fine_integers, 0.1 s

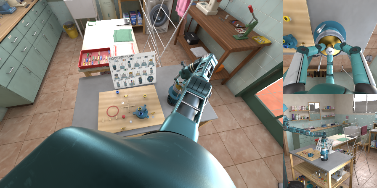R 650 70 247, 0 0 -100, 26 -97 0, 29, tips 0 -23 152, 20 11 152, -20 11 152. Base. Head 34 57. Camera 87 39 866, 45 31 -84, 56 -83 0
65009,6973,24703,-31127,-4062,25,2911,0,-2304,15179,1980,1143,15203,-1963,1133,15233,0,0,0,5996,9989

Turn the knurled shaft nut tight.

65022,6972,24637,-31153,-3858,26,2154,0,-1969,15178,1682,944,15203,-1568,936,15233,4,0,3,5993,9989
